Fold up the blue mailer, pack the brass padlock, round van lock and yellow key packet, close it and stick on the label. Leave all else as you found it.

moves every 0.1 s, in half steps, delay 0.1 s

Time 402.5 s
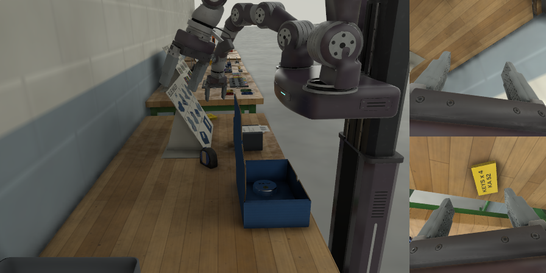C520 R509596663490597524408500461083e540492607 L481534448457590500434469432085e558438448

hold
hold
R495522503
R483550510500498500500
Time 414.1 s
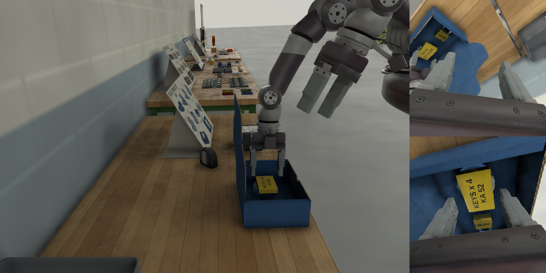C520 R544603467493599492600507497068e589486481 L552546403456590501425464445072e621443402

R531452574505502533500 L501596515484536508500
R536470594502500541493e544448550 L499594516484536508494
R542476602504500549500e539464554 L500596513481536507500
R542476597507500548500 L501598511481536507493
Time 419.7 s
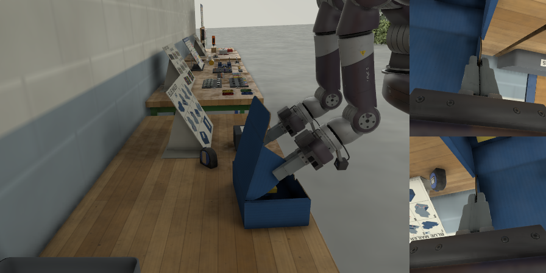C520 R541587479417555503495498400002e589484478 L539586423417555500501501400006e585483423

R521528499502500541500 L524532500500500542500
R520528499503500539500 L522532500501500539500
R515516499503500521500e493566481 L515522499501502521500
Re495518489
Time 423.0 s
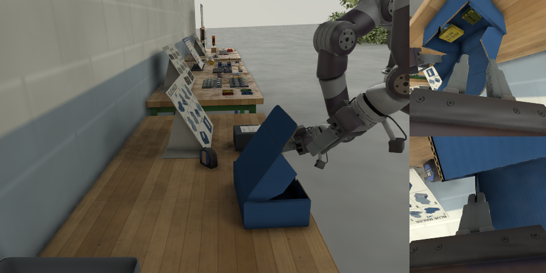C520 R546594479404528503496497400002e587511472 L560567418449576540423481439031e599455396

L479446539483540488500
L469448566489538492513
L465454579492536493500
L462466582493532495500
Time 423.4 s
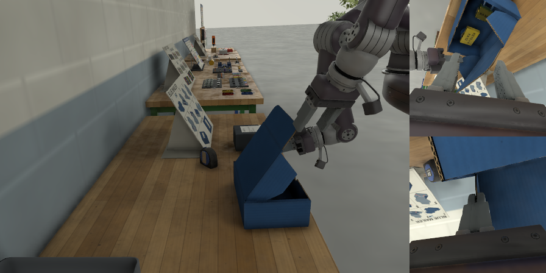C520 R546594479404528503495497400002e587511471 L557555426472587541406484469057e607445402

L458482584494522496500
L455494588495514498504
L455502590494512501500
L455504592494512501503
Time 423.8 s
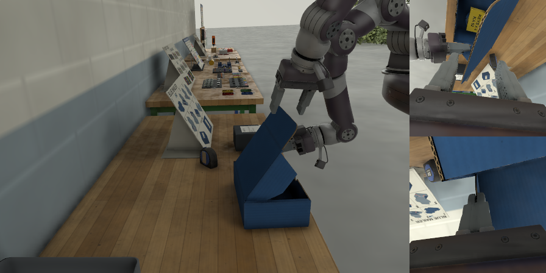C520 R546594479404528503496497400002e587511471 L546551448483590540401487489061e601450415

L455506592496512500500
L467512575496508502500
L493520541499504503500
L517528516
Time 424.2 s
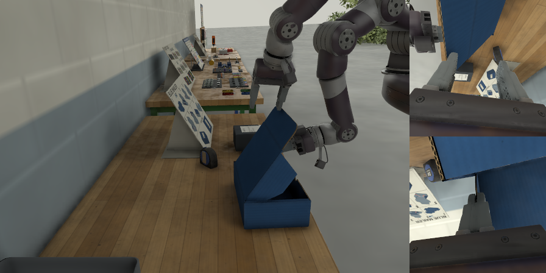C520 R546594479404528503496497400002e587511471 L538554466487592536401487497064e596458424

L528532502
L530536499
L528544498
L523546498
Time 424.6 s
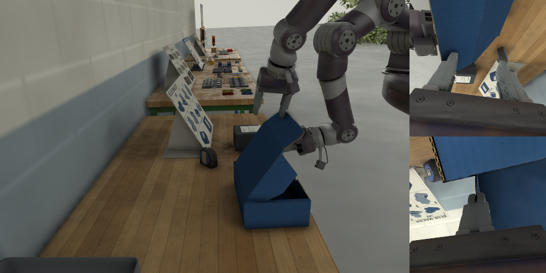C520 R546594479404527503496497400002e587512471 L543561468486592538401486497064e595460426

L521548499
L517548499
L506548499
R499494498502502499514 L498538496
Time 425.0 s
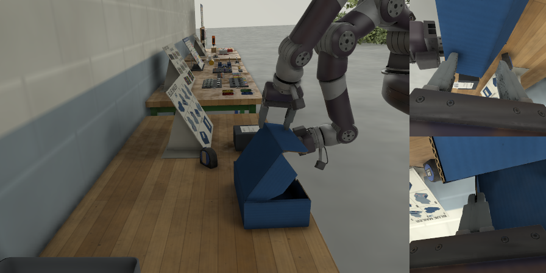C520 R546594479404527503496497400002e588512471 L546570468486592538401486497064e593463428

L498522496
hold
hold
R512500501503498501500
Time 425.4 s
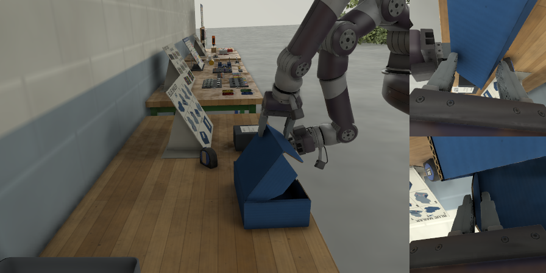C520 R546594479404527504495497400016e588511471 L545575468487592537401487497064e591467429

R530502503503494501500
R545504505504492498500
R547506506504490500500
R534504515503488496500
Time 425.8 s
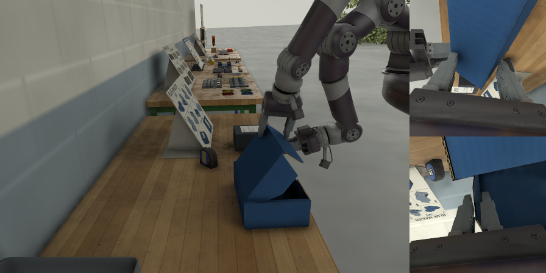C520 R552594480404528500500499400016e588514473 L545575468487592537401487497064e590467429

R510498531501486488500
R492494539500486482500
R483496535501486484500
R476502520501488488500
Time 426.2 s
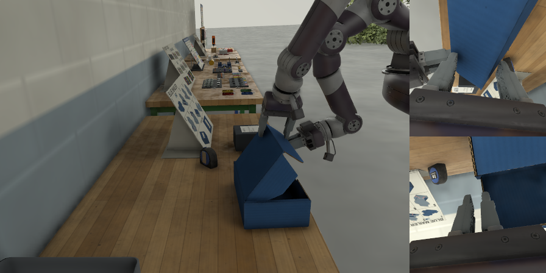C520 R555595485407535492508500400016e585510487 L545575468487592537401487497064e590467429

R469512506
R470514497
hold
hold
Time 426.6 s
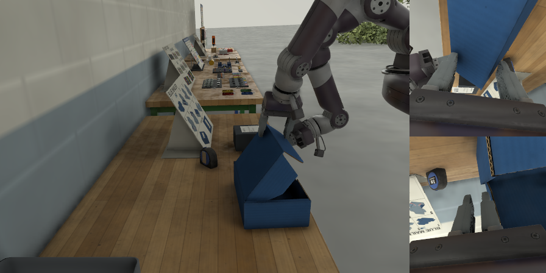C520 R548597488409540487514500401016e583508495 L545575468487592537401487497064e590467429

hold
hold
hold
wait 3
R501502493
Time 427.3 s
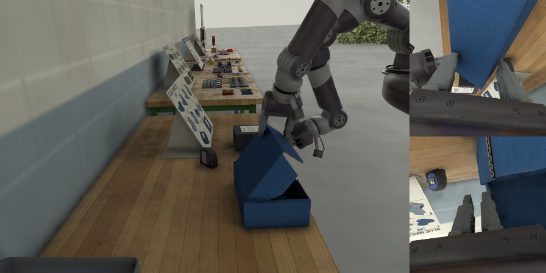C520 R548597488409540487513499401016e583507495 L545575468487592537401487497064e590467429

R498508487500502500500
R499510489
R500512496
R502514499
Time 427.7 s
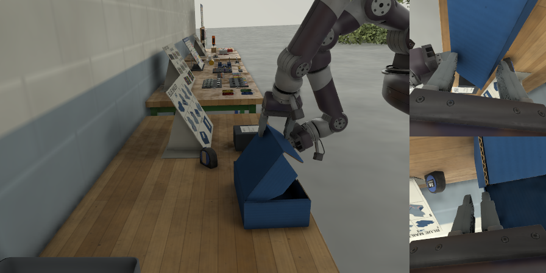C520 R548600486409540488513499401016e583510492 L545575468487592537401487497064e590467429

R502512499 L499500498
L505510497
R502504499 L509524496501502502500
L509530496
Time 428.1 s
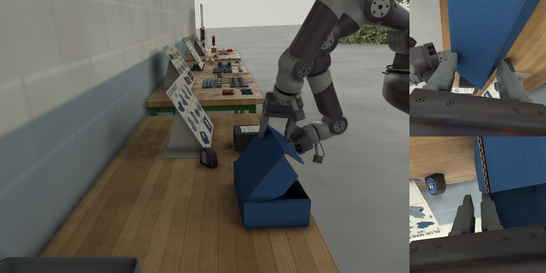C520 R548601486409539488513499401016e583512492 L546577468487592537401486498065e590467429

L505532496500500504500
L503534496499500507500
L501534497500500509500
L504538498500500509500
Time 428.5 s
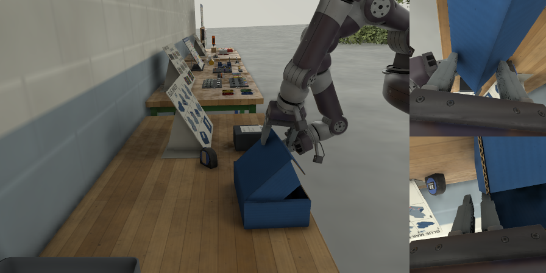C520 R548601486409539488513499401016e583512492 L547583467481591538402481498065e589471430

L504544498499500507500
R497504499501500497500 L510550497499500507500
L516554497498500510500e500536513
L513536498499498512500
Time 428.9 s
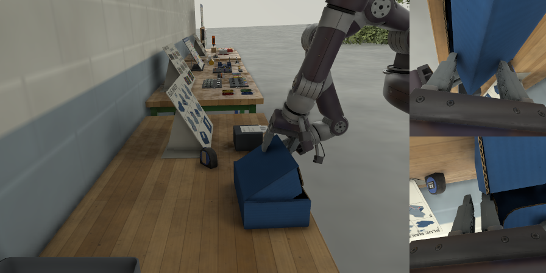C520 R548601486409539488513500401016e583512492 L548590467473589538404471499065e589477432

L516530497499498507505
R504504500 L521528499500500491500
L521526499500500473505
L518526500501500464500
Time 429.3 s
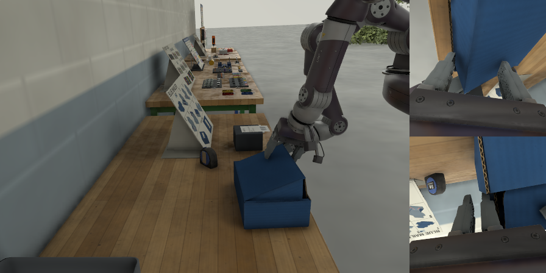C520 R548601486409539488513500401016e583512492 L552596467478590538403477498075e587480434

L512520501501500464500
L511516499501500464500
L510516497501500464500
L505516496500500467500
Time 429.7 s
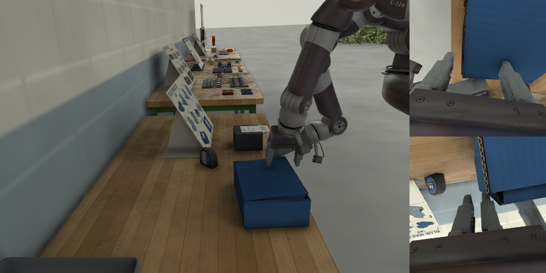C520 R547601486409539488513499401016e583512492 L553599468499592538400499498075e583483433

L502512495499500474500
hold
hold
L503510496
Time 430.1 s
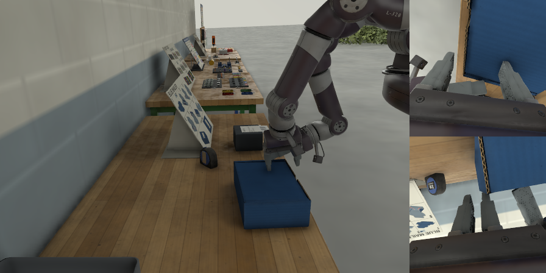C520 R548601486409539488513499401016e583512492 L553600467511592538401513499074e580489431

hold
R504494505 L503502496
R509476514 L502488495
R514464533492506497503 L492478484499498498486
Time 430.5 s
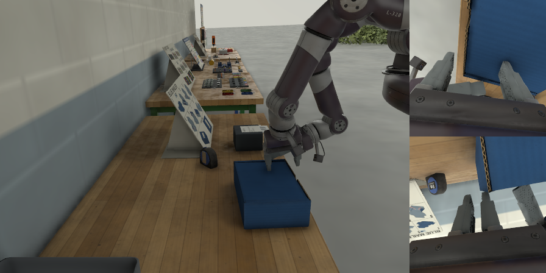C520 R548599488409540488513500401016e583509494 L553600467512592538401513499074e580488431

R526470559474514497500 L478474468500498504500
R533480579459522497504 L468480456501500506482
R536488594452528496500 L461484450500500509500
R534492599446528495503 L458486449500500509485
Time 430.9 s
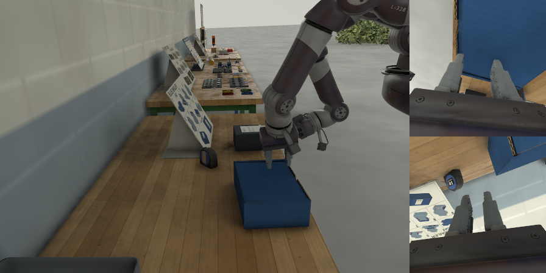C520 R554594501409540491499477403021e585506508 L547596460508592538401510498045e579485426

R536492598445530495500 L460488448500500509500
R538492597446530495504 L460488448500500509485
R538492597448528494500 L462486447500500509500
R538492597446530495503 L461486446500500509485
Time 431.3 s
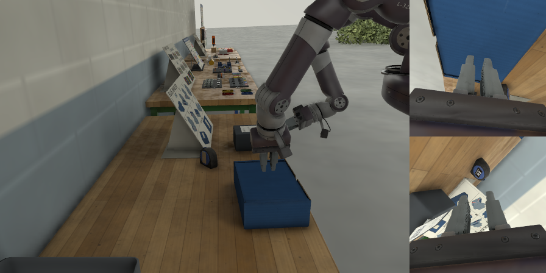C520 R562592526409542495475436427028e601502542 L537593447501592538400502498015e577484416

R537492595446530495500 L459488446500500509500
R537492595448530494503 L469492459499500507500
R537492595448530494500 L486494480
R538492597446530495503
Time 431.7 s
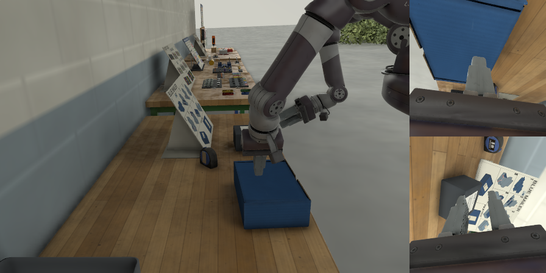C520 R570591547410544499459415467034e618497557 L530591438497593538400498498000e576484411

R535492596446530495500
R528494573458524496500
R514496533481512498500
hold
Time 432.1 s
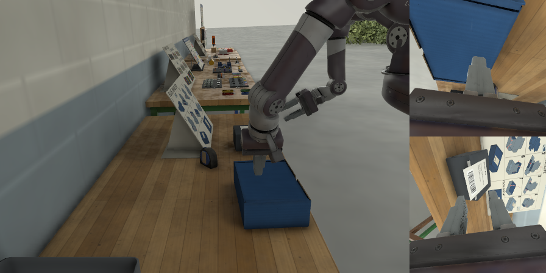C520 R576590563412547500453412500037e628494563 L530591439497593537400497498000e576484411

L501500497
hold
hold
hold
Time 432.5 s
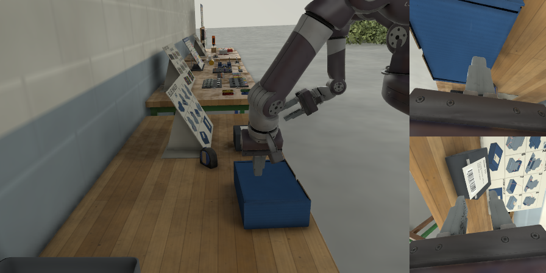C520 R576590563412547500453412500037e627494563 L530591439497593537400498498000e576484411

L505496497
hold
hold
hold
R479530499499500525497
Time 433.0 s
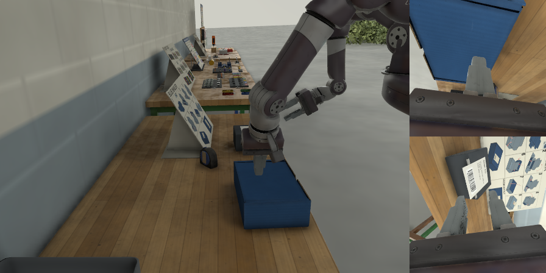C520 R576590563412547500453412500037e627494563 L530590438497593537400498498000e576484411

R460560499499498549494 L504498498
R458564500499498554500
R463548498499500545496
R469526495500502529500
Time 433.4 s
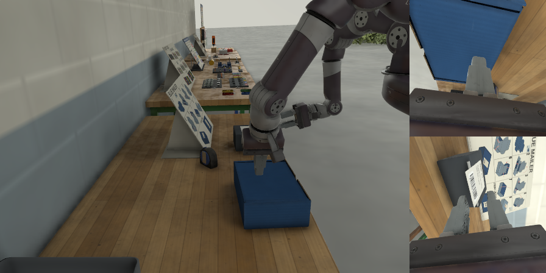C520 R567602563401517498483401501027e624526564 L531590439497593537400497498000e576484411

R471508494502502513496
R471500496501502506500
R472498498501502506477
R484500499
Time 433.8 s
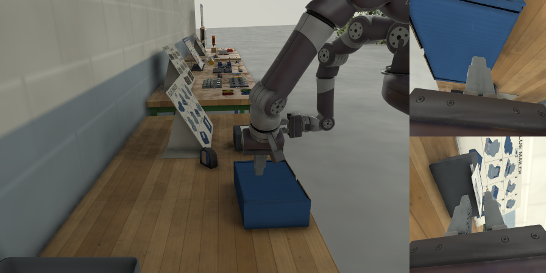C520 R561604563400507499493400500023e621531561 L531590438497593537400497498000e576484411

hold
R495498498500500500500
hold
R502492499501500497500
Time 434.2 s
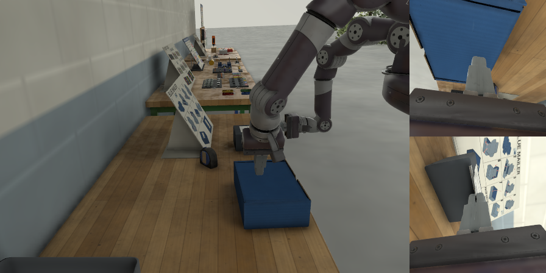C520 R558604563400505499495400500000e619532560 L531590439497593537400498498000e576484411

R508484498501500493500
R515474499
R523466498499500498500
R528460498
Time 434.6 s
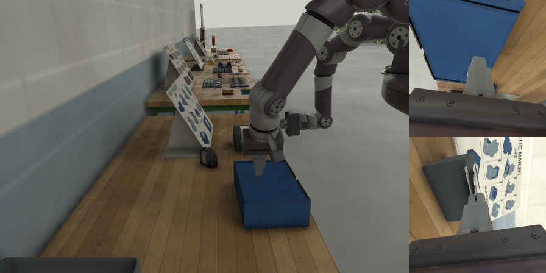C520 R560600563400508499492400500000e620525562 L531590438497593537400498498000e576484411

R530458497
R533458491
R534462477
R517476443
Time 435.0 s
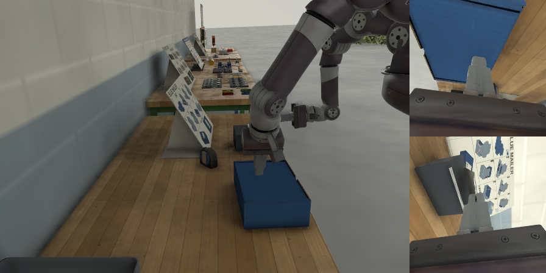C520 R567591562400509499491400500000e625517564 L531590439497593537400498498000e576484411

R495490411
R483496395
R482498393
R482500393500498500500
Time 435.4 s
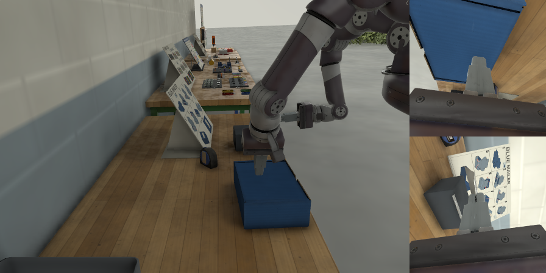C520 R566589543400509499491400500000e614518556 L531591438497593537400498498000e576484411

R482500393e413522424
R484498392e405524403
R483498391e407524374
R481500391e436506338 Le499502503
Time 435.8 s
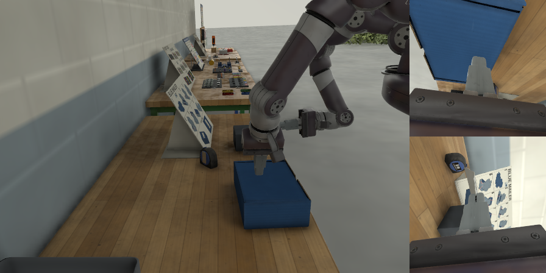C520 R562590519400510499490400500000e594523534 L531590439497593537400498498000e576483411

R484498392e470490312 Le499502498
R486496391500500500500e489488310
R485496390e508482312 Le500500500
R482498393e531482328
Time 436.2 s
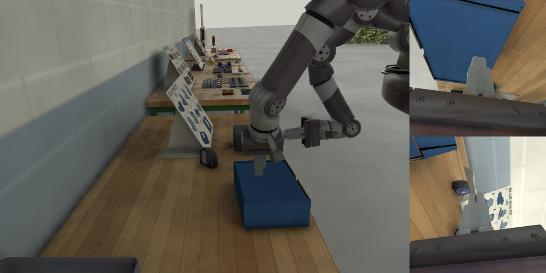C520 R558590496401510498490400499000e591521493 L531590438497593537400498498000e576483411

R482498393e540482348
R483498395
R485500394497500499500
R485500394
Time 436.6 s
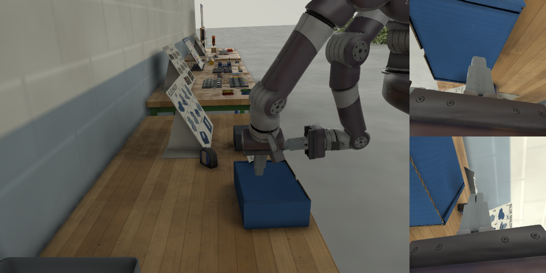C520 R554590475400510498490400499000e598518469 L531590438497593538400498498000e576483411

R486498400499500498500
R493498439
R499498480
hold
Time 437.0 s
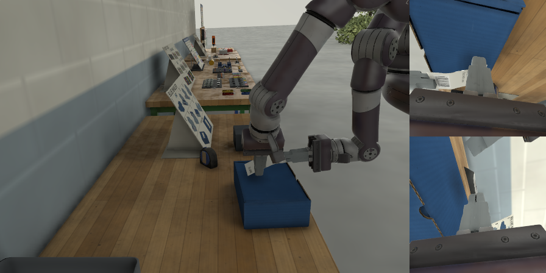C520 R551590455400510498490400500000e606516453 L531590438497593538400498498000e576483411

hold
hold
hold
R502498504
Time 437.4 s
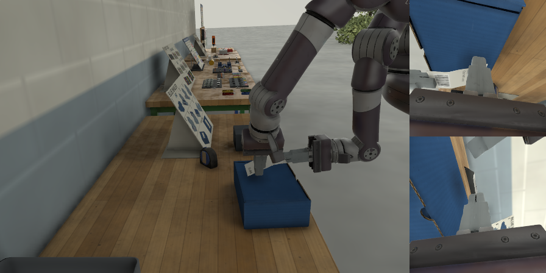C520 R551590456401510498490401500000e605516453 L531591438497593538400498498000e576483411

hold
hold
hold
R505512502 L501500520
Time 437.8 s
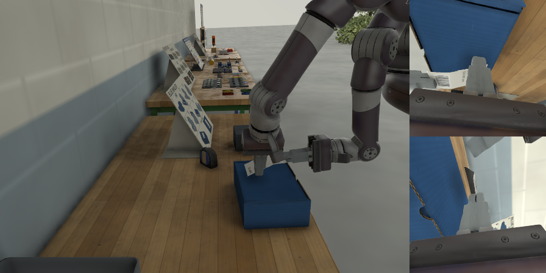C520 R551590456401510498490401500000e605516453 L531590438497593538400498498000e576483411

R507526501 L500504538
R509528500499500498500 L499504545
R510524502500500496500 L498502543
R508522503500500496500 L502506541
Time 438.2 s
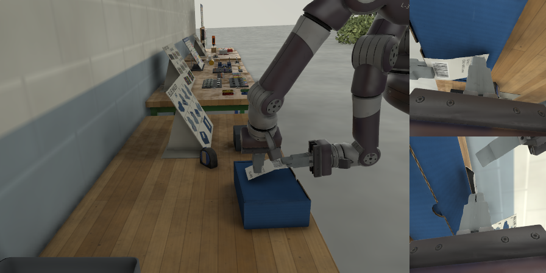C520 R552595456401511498489401500000e606520453 L530591445497593537400498498000e576485415

R507520501500500496500 L501510539
R504512500 L501514535
L501516530
L502518528
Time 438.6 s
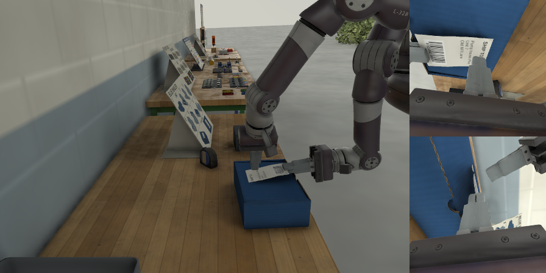C520 R553599456401514498486401500000e606523452 L530594454497593537400498498000e576490421

L500518527
L501518517
L503518505
L503518501
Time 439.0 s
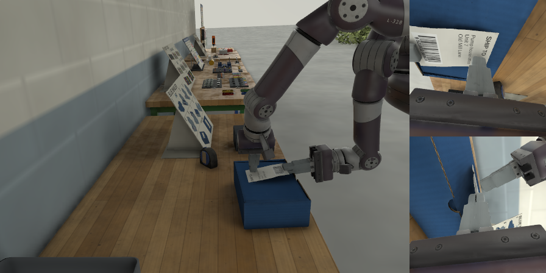C520 R553599456401514498486401500000e606523452 L530599459497593538400498498000e575494424

L502516499
L502510499
hold
hold
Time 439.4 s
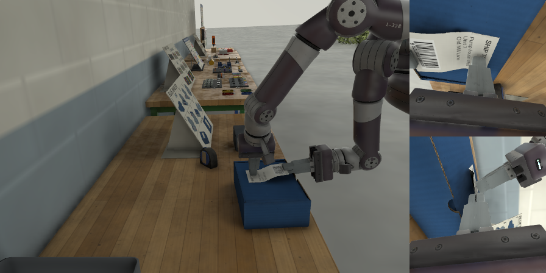C520 R553599456401514498486401500000e606523452 L530601459497592538400497498000e575496424

R503498501500500500510
R503496501500500500509
hold
R500496500500500500504
